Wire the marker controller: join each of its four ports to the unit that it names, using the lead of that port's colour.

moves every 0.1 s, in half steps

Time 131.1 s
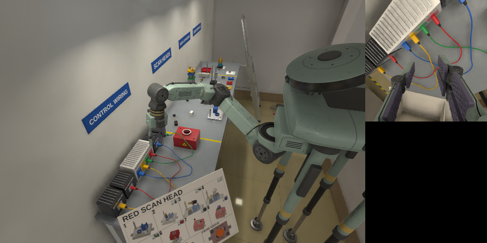C537 R456653414484598486583521552040e537625469

R506430454475560495500e495482485
R508430453473560494500e489488485
R512436448472562492500e489492487
R515444444472562490500e486500488
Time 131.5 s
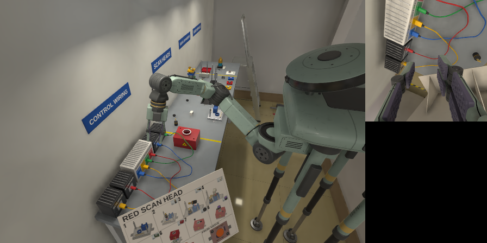C537 R459637402479594475598521500040e535622466

R523454436473560490500e491498490
R529464429473558488500e489504493
R540474422472560486500e492504494
R546484415472560486500e487510494
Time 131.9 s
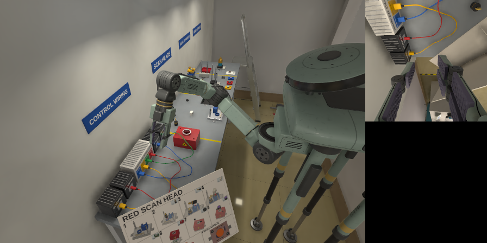C537 R466629386474591466589508455040e533622464

R554496407472558486500e479520492
R559504403472558484500e475520489
R560508400471558482500e473514482
R561508402471554482500e469514476
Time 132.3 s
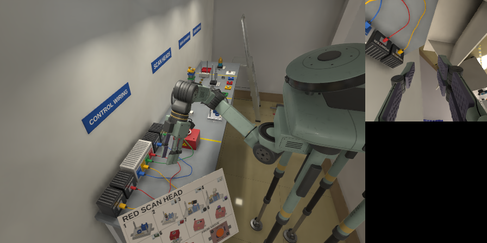C537 R479630365468586460562487422040e528625461

R557512405469548483500e466516473
R544518416469540483500e476510478
R524524438474524483500
R506524460479506488500
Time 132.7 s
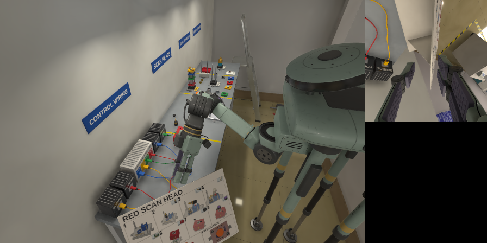C537 R487634349468581451539465415040e523628456

R498516482487500494500
hold
R500500500
hold
